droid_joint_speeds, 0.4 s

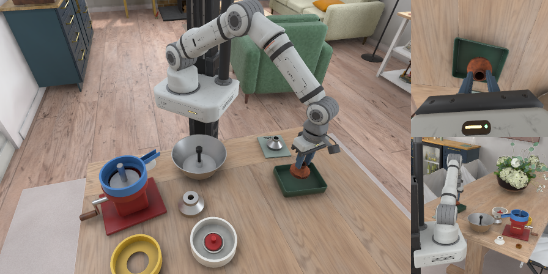R joints -71 51 75 0 54 18, 273 620 102, 0 0 -100, 80 -60 0, 29. Torso joints 485. Base. Camera 972 600 756, -67 -35 -66, -47 88 0

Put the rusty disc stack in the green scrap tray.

[0.01, 0.09, 0.02, 0.00, -0.11, -0.01, 0.98, 0.000, 0.000, 0.000, 0.000]
